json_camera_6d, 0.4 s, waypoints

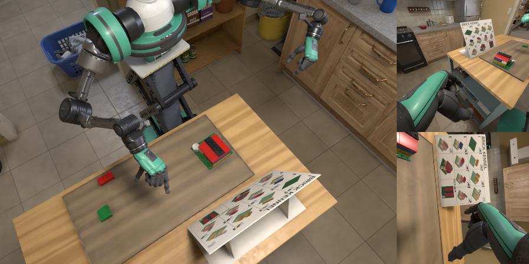R -154 177 968, -18 88 44, 93 30 -21, 71, tips 15 -12 123, 16 104 124, 7 43 74, -10 40 66, -21 39 59. L 407 -283 1254, -53 53 66, -21 -84 50, 38, tips 15 -10 124, 15 -84 125, 6 -43 74, -10 -40 66, -21 -39 59. Base. Camera 2014, -4 -50 -86
{"right": {"position": [-0.154, 0.177, 0.968], "rotation": [0.318, -0.373, 0.872, 0.930, 0.300, -0.211], "gripper": 0.071, "thumb": [0.015, -0.012, 0.123], "index": [0.016, 0.104, 0.124], "middle": [0.007, 0.043, 0.074], "ring": [-0.010, 0.040, 0.066], "little": [-0.021, 0.039, 0.059]}, "left": {"position": [0.407, -0.283, 1.254], "rotation": [-0.821, -0.125, -0.557, -0.211, -0.841, 0.499], "gripper": 0.038, "thumb": [0.015, -0.010, 0.124], "index": [0.015, -0.084, 0.125], "middle": [0.006, -0.043, 0.074], "ring": [-0.010, -0.040, 0.066], "little": [-0.021, -0.039, 0.059]}, "base": [0.000, 0.000, 0.000]}

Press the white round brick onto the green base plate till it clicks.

{"right": {"position": [-0.160, 0.196, 0.976], "rotation": [0.373, -0.349, 0.860, 0.901, 0.358, -0.245], "gripper": 0.071, "thumb": [0.015, -0.012, 0.123], "index": [0.016, 0.105, 0.124], "middle": [0.007, 0.043, 0.074], "ring": [-0.010, 0.040, 0.066], "little": [-0.022, 0.039, 0.058]}, "left": {"position": [0.407, -0.283, 1.254], "rotation": [-0.821, -0.125, -0.558, -0.211, -0.841, 0.499], "gripper": 0.039, "thumb": [0.015, -0.010, 0.124], "index": [0.015, -0.084, 0.125], "middle": [0.006, -0.043, 0.074], "ring": [-0.010, -0.040, 0.065], "little": [-0.021, -0.040, 0.059]}, "base": [0.000, 0.000, 0.000]}
